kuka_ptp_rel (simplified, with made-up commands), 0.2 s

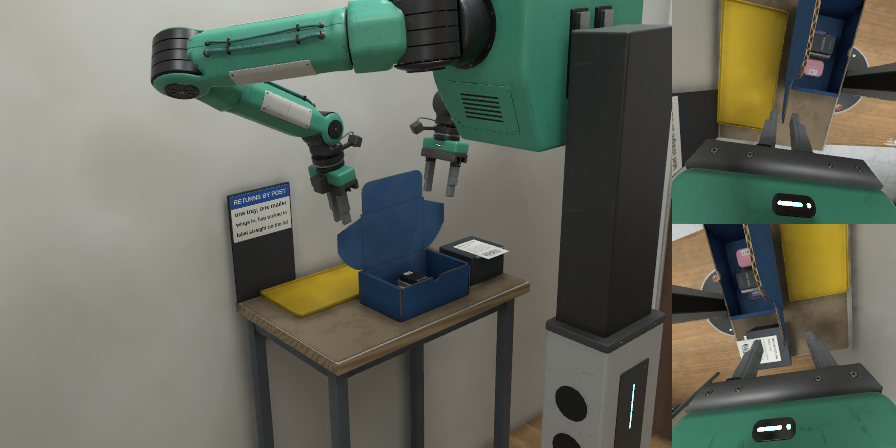R joints 83 45 -117 119 72 -53 -12, 440 -153 222, -1 21 -98, 100 1 -1, 64. L joints 84 45 -119 120 70 -52 -10, 438 149 221, 1 -22 -98, -100 0 -1, 18. Torso joints 922. Base. Camera -746 1044 699, 76 -57 -32, -61 -79 -4

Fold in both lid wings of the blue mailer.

R: PTP_REL {A1 -1.55, A2 -1.14, A3 -0.19, A4 -1.46, A5 -1.07, A6 0.79, A7 -0.17}
R: GRIP(24.4)
L: PTP_REL {A1 -1.38, A2 -0.05, A3 -0.40, A4 -1.03, A5 -1.21, A6 0.91, A7 -0.28}
